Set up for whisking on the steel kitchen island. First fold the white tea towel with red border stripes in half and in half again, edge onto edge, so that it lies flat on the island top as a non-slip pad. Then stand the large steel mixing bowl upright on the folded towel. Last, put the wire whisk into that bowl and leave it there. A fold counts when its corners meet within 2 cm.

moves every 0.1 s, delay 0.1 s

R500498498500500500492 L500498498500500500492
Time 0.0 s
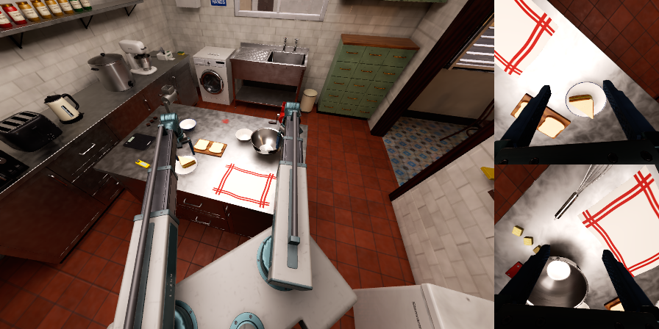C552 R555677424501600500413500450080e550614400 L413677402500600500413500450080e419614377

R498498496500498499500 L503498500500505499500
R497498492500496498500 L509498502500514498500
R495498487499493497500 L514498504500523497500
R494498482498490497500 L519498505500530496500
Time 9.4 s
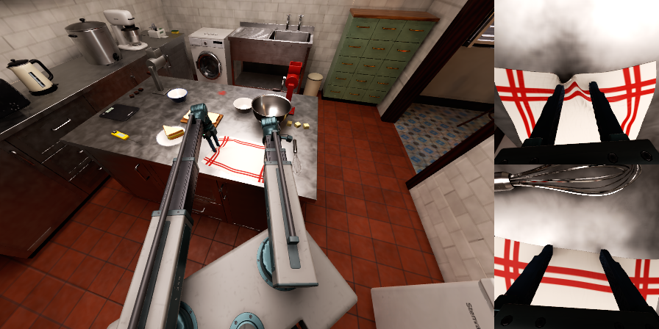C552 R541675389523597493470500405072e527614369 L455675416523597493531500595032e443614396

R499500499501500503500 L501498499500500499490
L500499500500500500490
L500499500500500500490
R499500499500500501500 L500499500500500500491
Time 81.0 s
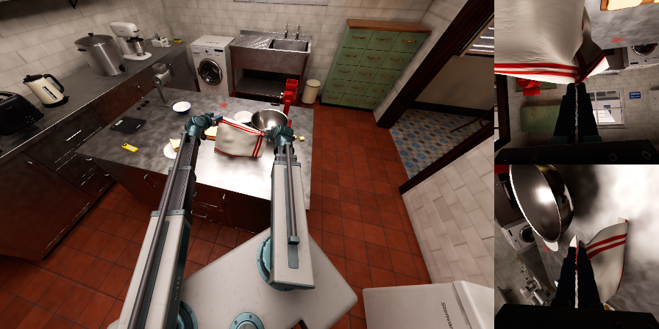C552 R530654426485564575476571434003e537614354 L464639447531539587406501534003e447614368

R516475517515498492500 L512485509507494498500
R512480512511498495500 L509488505505496498500
R506488506506499498500 L504492502503498499500
hold
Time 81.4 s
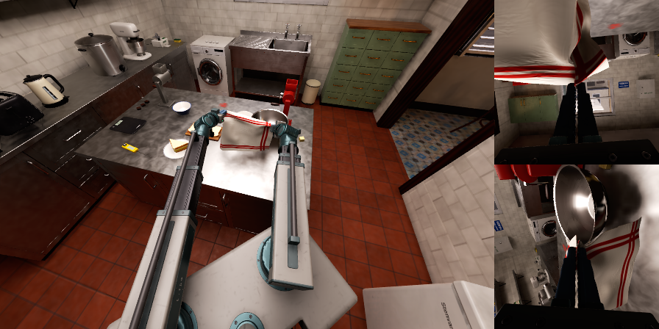C552 R537646433488550585486584448003e540614355 L469634451525531591404501527003e453614369

R500497498501500500500
hold
hold
hold
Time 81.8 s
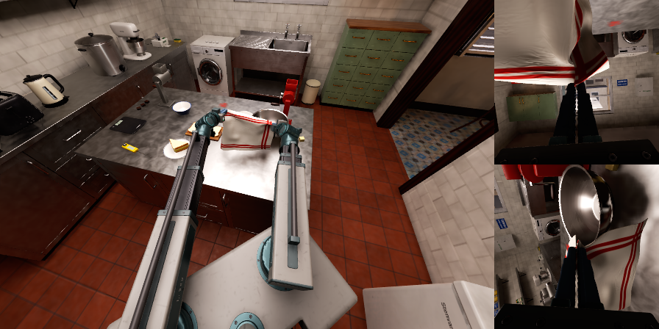C552 R537645433488550586486585449003e540614354 L469634451525531592404500526003e453614369

hold
hold
L499498498
hold
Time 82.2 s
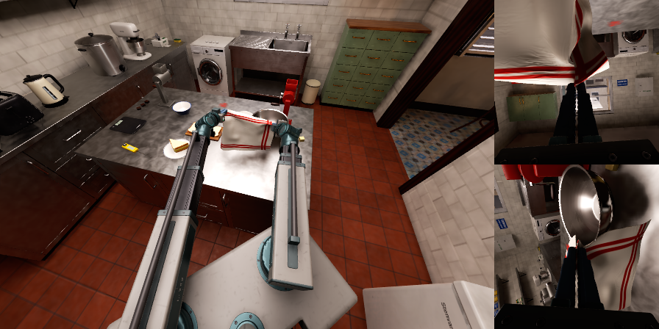C552 R537645433488550586486585449003e540614354 L469634451525531592404500527003e453614369

hold
hold
hold
hold
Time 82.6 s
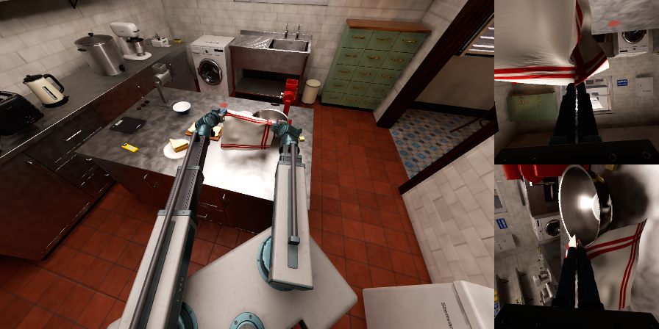C552 R537645433488550586486585449003e540614354 L469634451525531592404500527003e453614369

hold
hold
hold
hold
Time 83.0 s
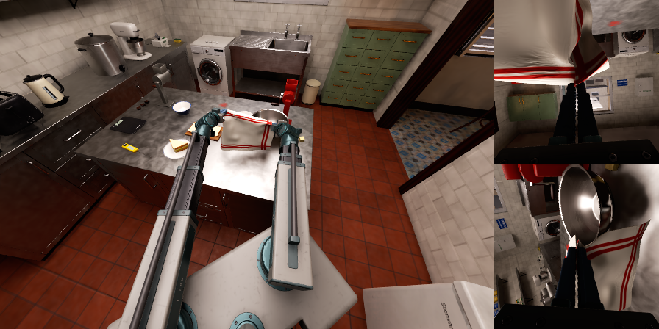C552 R537645433488550586486585449003e540614354 L469634451525531592404500527003e453614369

hold
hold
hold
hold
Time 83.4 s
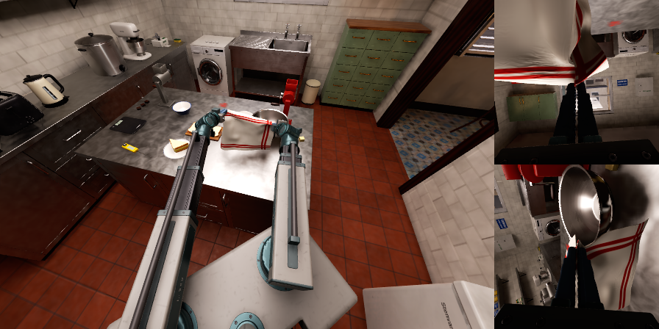C552 R537645433488550586486585449003e540614354 L469634451525531592404500527003e453614369

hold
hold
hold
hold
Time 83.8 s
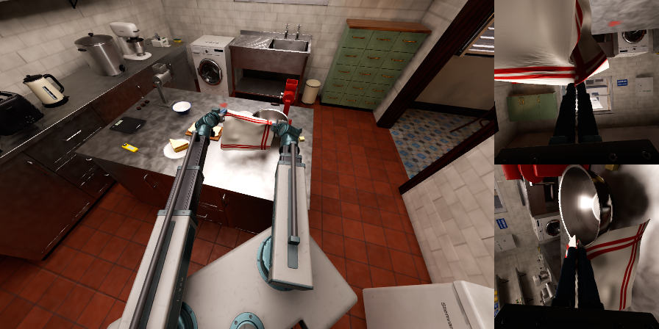C552 R537645433488550586486585449003e540614354 L469634451525531592404500527003e453614369

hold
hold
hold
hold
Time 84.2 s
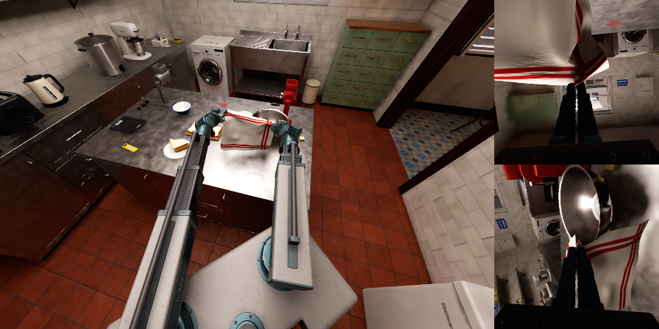C552 R537645433488550586486585449003e540614354 L469634451525531592404500527003e453614369

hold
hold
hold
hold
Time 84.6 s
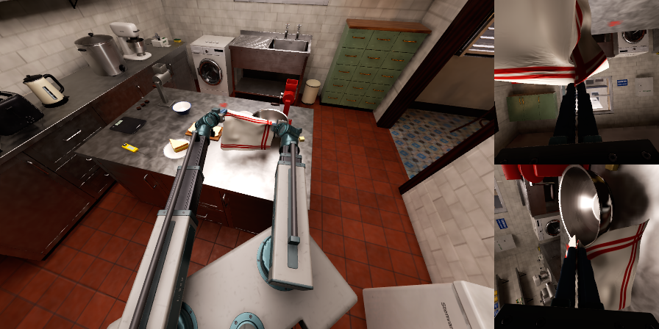C552 R537645433488550586486585449003e540614354 L469634451525531592404500527003e453614369

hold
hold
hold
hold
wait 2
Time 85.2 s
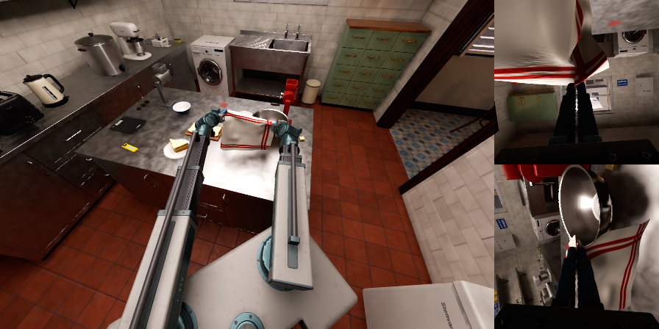C552 R537645433488550586486585449003e540614354 L469634451525531592404500527003e453614369

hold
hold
R488498502 L489499502
R476499506 L478500506500500501500
R466499509 L468502510499500501500
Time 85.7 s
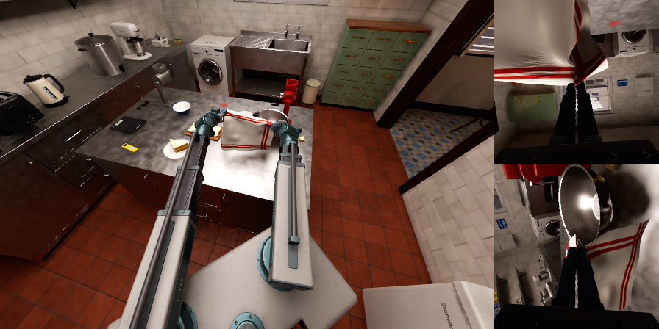C552 R533645434488550586486585449003e536614356 L466634452525531592404500527003e449614370

R462499511500500500500 L463504511498500501500
R461500511499500500500 L461507511496500501500
R466503508498500500500 L466511508494500501500
R485507495496501501500 L485517496491500502500
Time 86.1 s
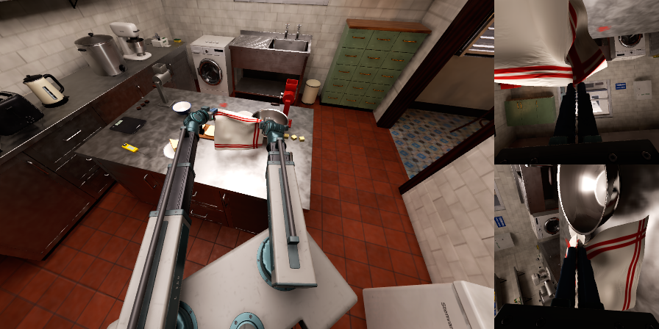C552 R518646439488551585486584448003e524614361 L451637457525536590404500527003e437614377

R506511481493502501500 L506522481489500503500
R518514471491503500500 L519522470488500504500
R520517467489503500500 L520521466488500504500
R517521466486503501500 L517522465487500503500
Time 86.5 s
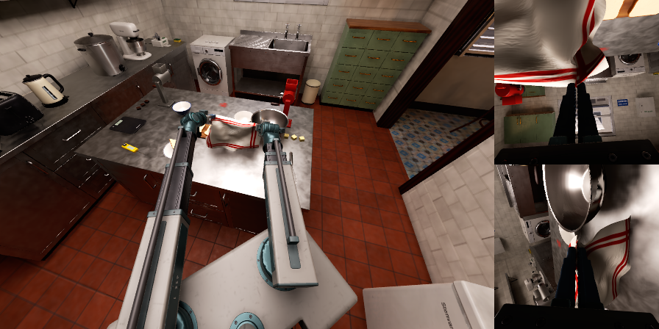C552 R520652431491560580484578439003e527614355 L453646449523551583404500527003e442614371

R514523466484503501500 L513521464487500503500
R510524467483503500500 L510519465488500504500
R508524468482504500500 L507517466489500503500
R505522471482503500500 L503515468490500503500
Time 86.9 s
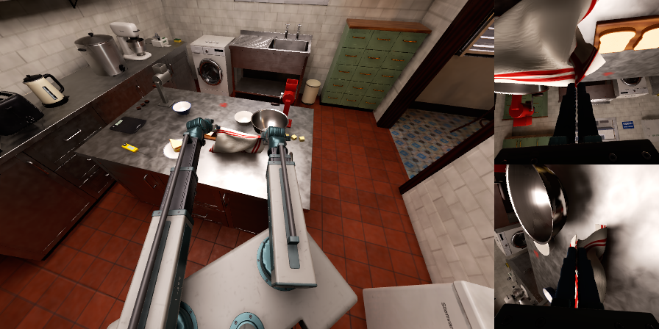C552 R526662417494577564479562424003e529614352 L459655435520566573404500527003e448614363

R503520473482502501500 L502513471491500502500
R501518475481502501500 L501510474492500502500
R500516478481502501500 L500509476493500502500
R499513480482501501500 L499508478494500502500
